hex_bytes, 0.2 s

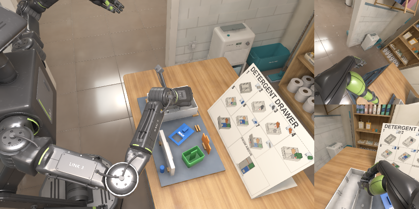R 90 758 664, -9 84 54, 98 -3 21, 0, tips 16 38 124, 24 52 125, 7 52 125, -10 43 56, -22 42 51. L -190 585 1063, 74 52 -42, -22 -40 -89, 96, tips 15 12 123, 21 -106 124, 4 -106 125, -13 -107 122, -28 -104 102. Base. Camera 892, 0 78 63, 100 0 0

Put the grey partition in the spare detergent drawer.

7F08028387F680C80BFFF800800800800800800800800800800800800800800800800800800800800800000800800800800800800800800800800800800800800800800800800
